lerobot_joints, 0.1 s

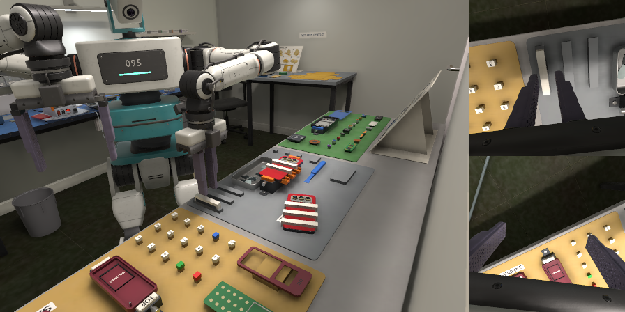R joints 105 26 -91 78 -78 98 -127, 521 -131 191, 0 0 -100, 0 100 0, 128. L joints 93 30 -97 86 93 -85 92, 510 140 59, 0 1 -100, -58 81 1, 26. Torso joints 310. Camera 1133 40 417, -88 25 -40, 29 96 -5
{"right_j1.pos": 104.6, "right_j2.pos": 25.6, "right_j3.pos": -91.0, "right_j4.pos": 78.4, "right_j5.pos": -78.1, "right_j6.pos": 97.8, "right_j7.pos": -126.5, "right_grip.pos": 100, "left_j1.pos": 93.3, "left_j2.pos": 29.6, "left_j3.pos": -97.5, "left_j4.pos": 86.5, "left_j5.pos": 93.2, "left_j6.pos": -84.7, "left_j7.pos": 92.1, "left_grip.pos": 21, "t1.pos": 310.5}

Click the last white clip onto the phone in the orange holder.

{"right_j1.pos": 104.6, "right_j2.pos": 25.7, "right_j3.pos": -91.0, "right_j4.pos": 78.4, "right_j5.pos": -78.1, "right_j6.pos": 97.8, "right_j7.pos": -126.5, "right_grip.pos": 100, "left_j1.pos": 92.7, "left_j2.pos": 28.7, "left_j3.pos": -97.5, "left_j4.pos": 85.9, "left_j5.pos": 92.7, "left_j6.pos": -84.0, "left_j7.pos": 92.5, "left_grip.pos": 21, "t1.pos": 310.5}
